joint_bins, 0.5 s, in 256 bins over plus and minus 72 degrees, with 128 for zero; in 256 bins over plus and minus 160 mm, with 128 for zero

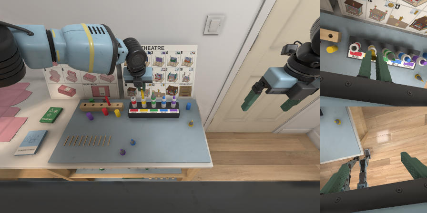R joints 108 66 -76 121 -81 102 -124, 390 -313 1096, 1 0 -100, 0 -100 0, 110. L joints 120 15 -119 77 96 -61 61, 599 86 977, 25 -1 -97, 0 -100 0, 11. Torso joints 478. Base. Head 0 50. Camera 140 0 1395, 64 0 -77, 0 -100 0

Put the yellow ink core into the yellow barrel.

128 128 128 128 128 128 128 255 121 126 125 125 124 134 130 21 128 128 128 128 128 128
